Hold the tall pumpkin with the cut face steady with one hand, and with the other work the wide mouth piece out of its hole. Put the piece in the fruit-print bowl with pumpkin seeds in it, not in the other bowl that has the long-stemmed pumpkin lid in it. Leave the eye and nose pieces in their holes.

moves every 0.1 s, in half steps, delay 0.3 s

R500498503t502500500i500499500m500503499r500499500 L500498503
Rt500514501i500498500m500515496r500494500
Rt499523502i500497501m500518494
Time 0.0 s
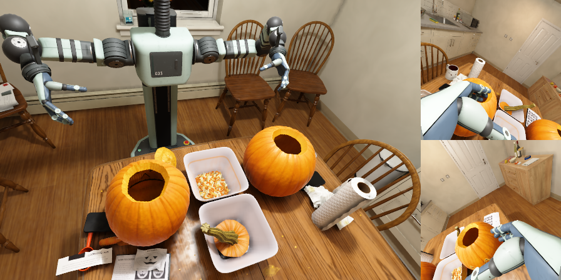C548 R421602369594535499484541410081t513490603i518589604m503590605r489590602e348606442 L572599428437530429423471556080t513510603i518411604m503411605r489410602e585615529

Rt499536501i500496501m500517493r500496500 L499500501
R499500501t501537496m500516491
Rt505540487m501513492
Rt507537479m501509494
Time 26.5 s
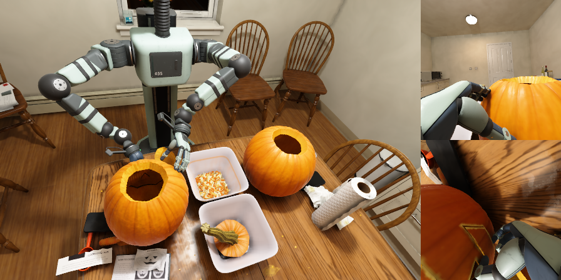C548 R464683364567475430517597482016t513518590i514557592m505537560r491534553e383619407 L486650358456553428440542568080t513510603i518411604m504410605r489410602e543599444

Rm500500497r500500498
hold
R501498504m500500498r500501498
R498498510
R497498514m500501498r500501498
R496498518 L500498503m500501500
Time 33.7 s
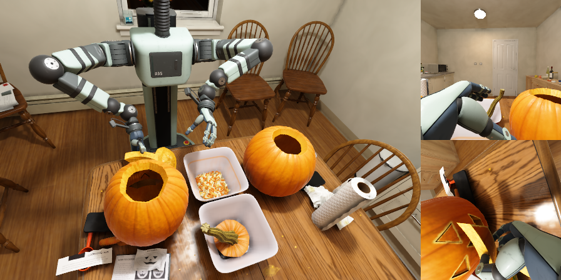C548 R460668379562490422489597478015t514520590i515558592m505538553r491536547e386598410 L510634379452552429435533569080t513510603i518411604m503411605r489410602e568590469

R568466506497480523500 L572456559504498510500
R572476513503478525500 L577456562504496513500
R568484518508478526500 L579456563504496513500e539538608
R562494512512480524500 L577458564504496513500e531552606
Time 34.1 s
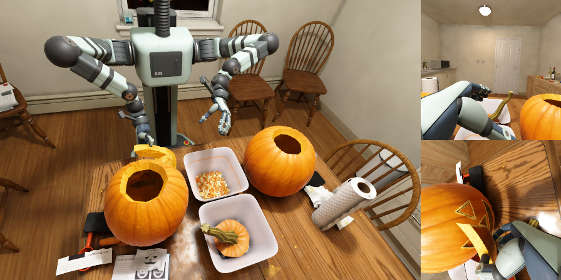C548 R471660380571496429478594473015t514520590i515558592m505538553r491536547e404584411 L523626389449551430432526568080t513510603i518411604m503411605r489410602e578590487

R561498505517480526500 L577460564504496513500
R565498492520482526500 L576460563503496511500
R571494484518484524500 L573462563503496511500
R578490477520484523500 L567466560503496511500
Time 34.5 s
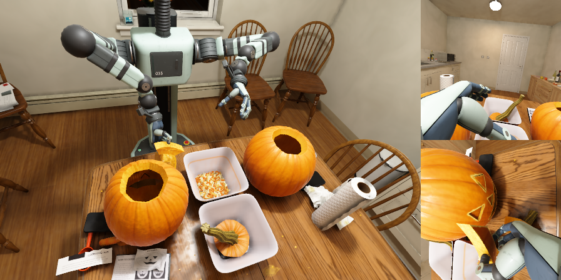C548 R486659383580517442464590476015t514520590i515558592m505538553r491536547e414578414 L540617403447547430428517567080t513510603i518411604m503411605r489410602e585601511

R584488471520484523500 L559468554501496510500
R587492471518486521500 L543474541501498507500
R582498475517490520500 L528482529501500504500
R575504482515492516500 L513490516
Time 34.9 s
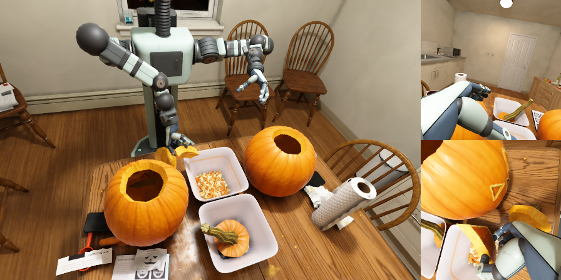C548 R503658378581539456450585483015t514520590i515558592m505538553r491536547e426578416 L556609416445544429425510565080t513510603i518411604m503411605r489410602e585614526

R565510492515496513500
R550512499511498509500
R530510502507500504500
R511506503504500501500
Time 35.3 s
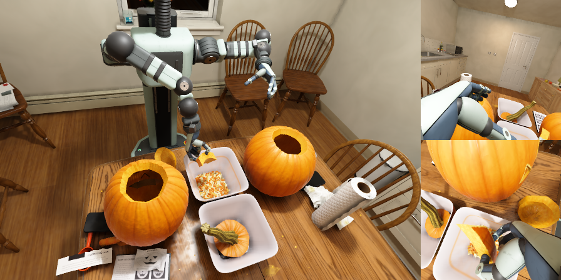C548 R521660375577555468440579490015t514520590i515558592m505538553r491536547e445584419 L560607420444543429424508565080t513510603i518411604m503411605r489410602e585617529

hold
hold
R497496500
hold
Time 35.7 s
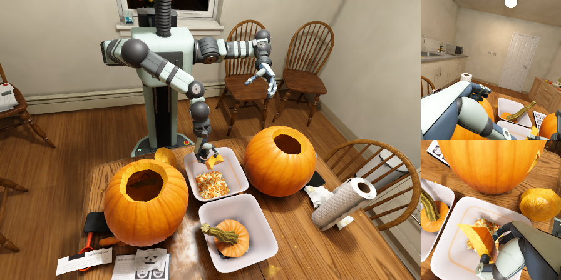C548 R525662375576558470438578493015t514520590i515558592m505538553r491536547e450587421 L560607420444543429424508565080t513510603i518411604m503411605r489410602e585617528

R499504501
R503526500
R507548496
R511566494
R511574494
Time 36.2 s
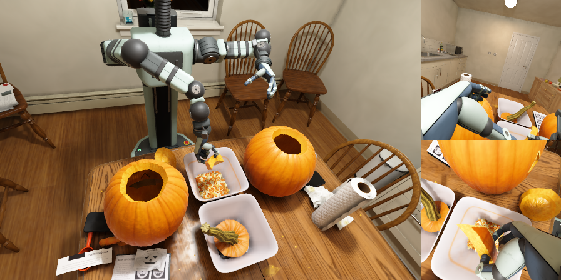C548 R526663375576558470438578493015t514520590i515558592m505538553r491536547e451589420 L560607420444543429424508565080t513510603i518411604m503411605r489410602e585617528

R509568497
R504556499
R503544500
R500536500
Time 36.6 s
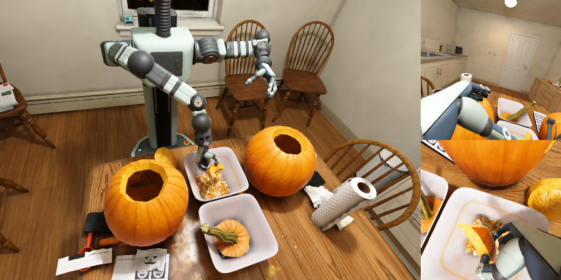C548 R528678373576558470438578493015t514520590i515558592m505538553r491536547e456600419 L560607420444543429424508565080t513510603i518411604m503411605r489410602e585617528

R500526500
R499518501
R499512501
R499508501
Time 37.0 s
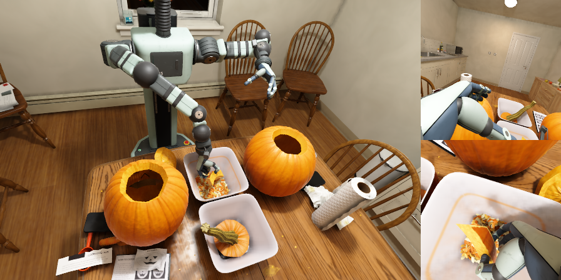C548 R530688373576558470438578494015t514520590i515558592m505538553r491536547e458607419 L560607420444543429424508565080t513510603i518411604m503411605r489410602e585617528

hold
hold
hold
hold
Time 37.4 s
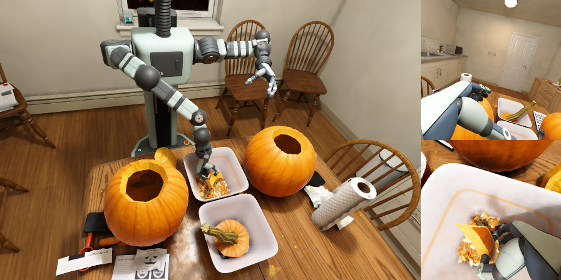C548 R530691373576558470438578493015t514520590i515558592m505538553r491536547e459608419 L560607420444543429424508565080t513510603i518411604m503411605r489410602e585617528

R496498501
R493496501
R493496501
hold
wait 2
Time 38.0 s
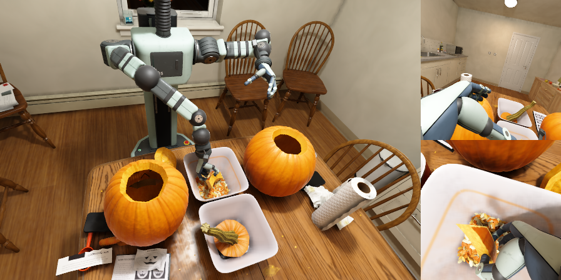C548 R529690373576558470438578493015t514520590i515558592m505538553r491536547e458608419 L560607420444543429424508565080t513510603i518411604m503411605r489410602e585617528

R499502501
R499506499
R499508499
R499510499
R497508500499500501500
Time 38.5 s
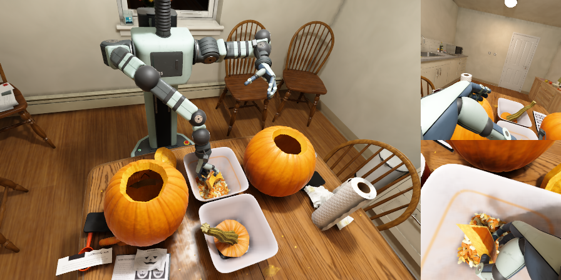C548 R530691372576558470438578493015t514520590i515558592m505538553r491536547e459609419 L560607420444543429424508565080t513510603i518411604m503411605r489410602e585617528

R497502500
hold
R497498503t501507499i502486492
hold
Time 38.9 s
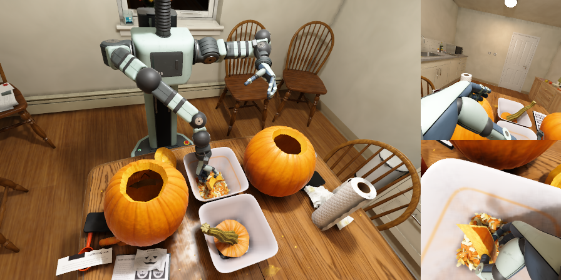C548 R530693372576558470438578493015t514520590i515558592m505538553r491536547e460611419 L560607420444543429424508565080t513510603i518411604m503411605r489410602e585617528

hold
Rt500507498i501488494
Rt500503499i501495498
Rt500500499i501500500
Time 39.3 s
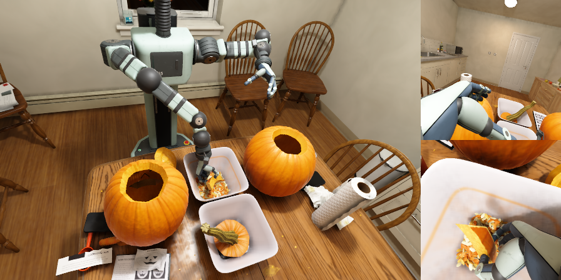C548 R530693372576558470438578493016t515519591i515557592m505538553r491536547e460611419 L560607420444543429424508565080t513510603i518411604m503411605r489410602e585617528

Ri501501500
Rt500499500i500501500
Rt499498500
Rt499497500i499502500
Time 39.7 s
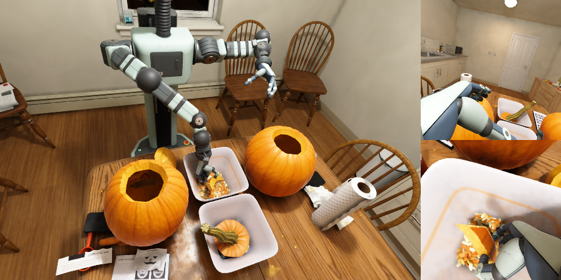C548 R530693372576558470438578493017t515519591i515559592m505538553r491536547e460611419 L560607420444543429424508565080t513510603i518411604m503411605r489410602e585617528

Rt499493499i499506499m500499502r500499502
Rt499494500i499507499m500499505r500499504
Ri499505499m500498506r500499504
Rt500499500i499502500m500499506r500499505
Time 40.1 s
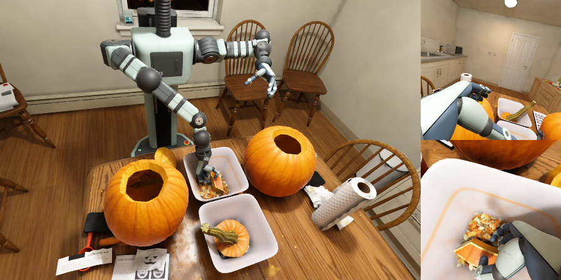C548 R530693372576558470438578493022t514515591i515562592m505538553r491536547e460611419 L560607420444543429424508565080t513510603i518411604m503411605r489410602e585617528

Rm500500505r500499504
Rr500499503
Rr500499502
hold
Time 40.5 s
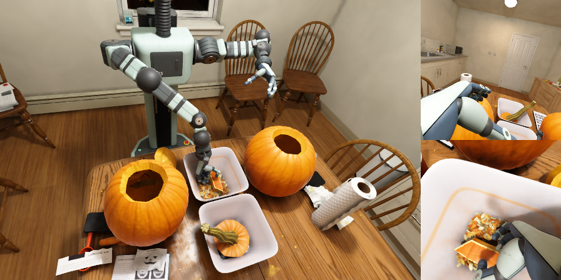C548 R530693372576558470438578493027t513511591i513567591m505536561r491534553e460611419 L560607420444543429424508565080t513510603i518411604m503411605r489410602e585617528

hold
hold
R491480503
R486458506
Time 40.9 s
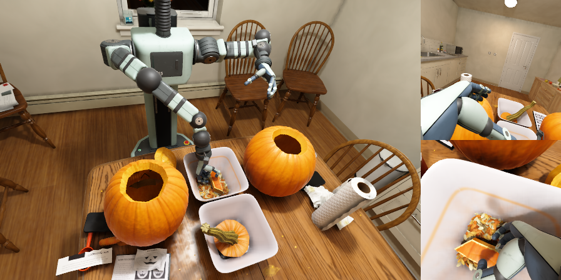C548 R530693372576558470438578493028t514512591i513567592m505536562r492533555e460611419 L560607420444543429424508565080t513510603i518411604m503411605r489410602e585617528

R482440507
R480426511
R479412510
R476408510501500499500
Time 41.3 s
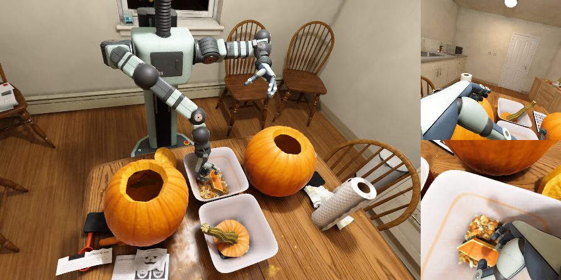C548 R528686373576558470438578493028t513512591i513567592m505536562r492533555e457604418 L560607420444543429424508565080t513510603i518411604m503411605r489410602e585617528

R467406512
R460410517
R449416522
R443422525
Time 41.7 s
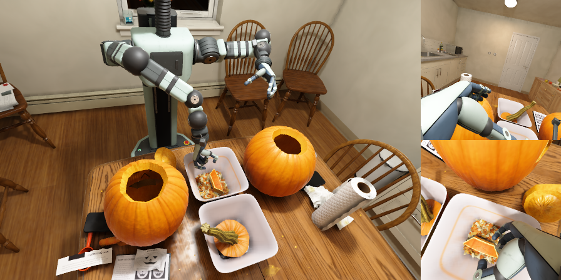C548 R523666375576557470438578493028t513512591i513567592m505536562r492533555e448589418 L560607420444543429424508565080t513510603i518411604m503411605r489410602e585617528

R442430523
R446436522
R456448518
R466464514
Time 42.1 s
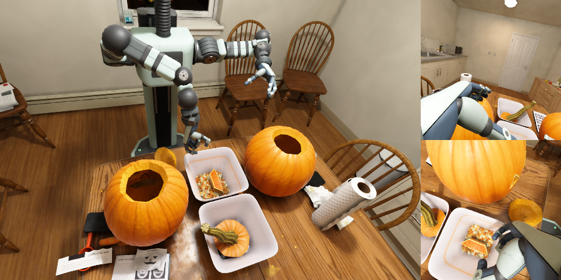C548 R511649379576557470438578493028t513512591i513567592m505536562r492533555e435575421 L560607420444543429424508565080t513510603i518411604m503411605r489410602e585617528

R482482507
R494492503
hold
hold
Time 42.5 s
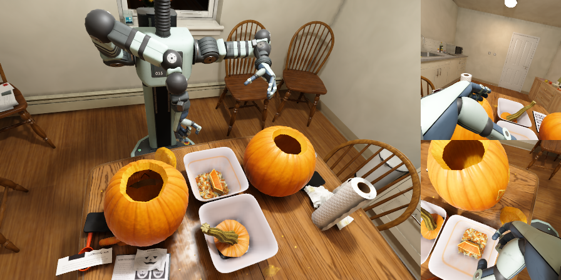C548 R504641382576557470438578493028t513512591i513567592m505536562r492533555e427569423 L560607420444543429424508565080t513510603i518411604m503411605r489410602e585617528

hold
hold
hold
hold
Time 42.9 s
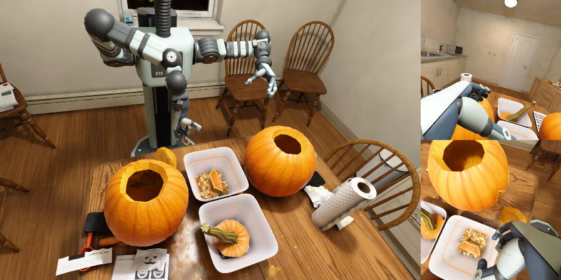C548 R504641382576558470438578493028t513512591i513567592m505536562r492533555e427569423 L560607420444543429424508565080t513510603i518411604m503411605r489410602e585617528

hold
hold
hold
hold
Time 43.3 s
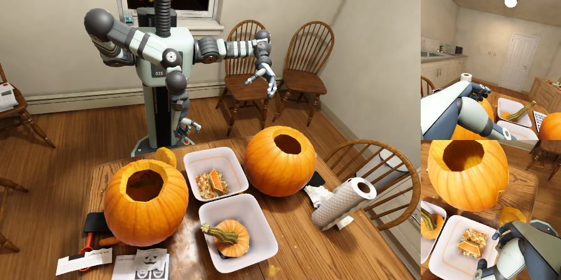C548 R504641382576558470438578493028t513512591i513567592m505536562r492533555e427569423 L560607420444543429424508565080t513510603i518411604m503411605r489410602e585617528

hold
hold
hold
hold
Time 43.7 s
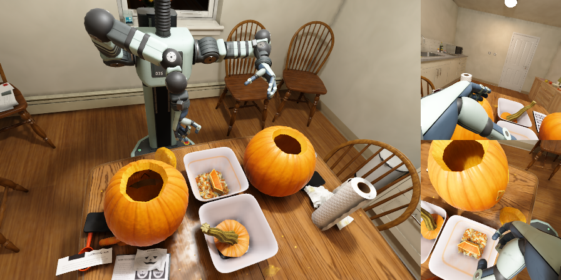C548 R504641382576558470438578493028t513512591i513567592m505536562r492533555e427569423 L560607420444543429424508565080t513510603i518411604m503411605r489410602e585617528

done
